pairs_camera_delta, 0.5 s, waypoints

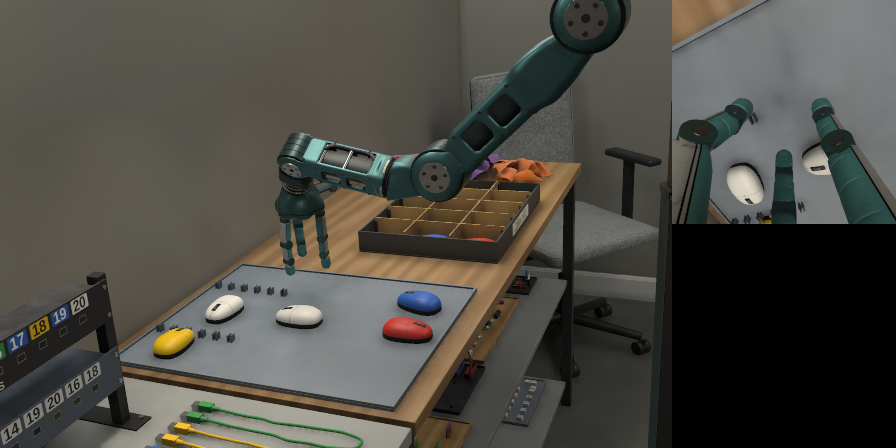R -60 62 1698, 10 91 40, 23 37 -90, 65, tips 0 -42 160, 34 20 164, -35 20 164. Base. Camera 701, -7 -94 -32

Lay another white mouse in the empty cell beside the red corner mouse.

position x=-14 y=+48 z=-98 rotation rx=-6.5 ry=+31.2 rz=+14.4 grip=+4 thumb thumb_x=+0 thumb_y=-5 thumb_z=-7 index index_x=+1 index_y=+0 index_z=+0 middle middle_x=+0 middle_y=-1 middle_z=+0 | base forward=+0 left=+0 turn_left=+0.0
